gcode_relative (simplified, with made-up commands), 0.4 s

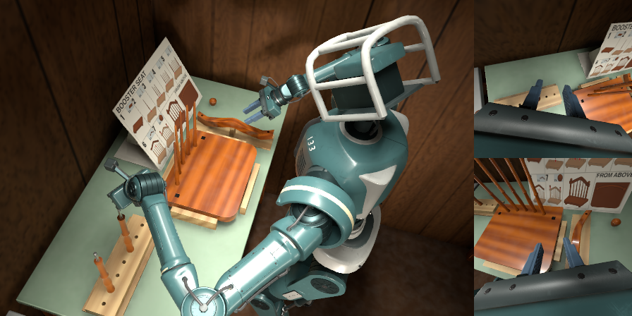R 404 -238 181, 63 40 -67, 53 -85 0, 40. L 535 299 319, 61 -19 -77, -29 -96 1, 40. Base. Camera 35 763 1302, 22 -57 -79, -89 -44 7

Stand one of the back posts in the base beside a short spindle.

T2 G91 G1 X-3.2 Y27.6 Z-11.4 A0.3 B0.0 C-2.2 S40.2
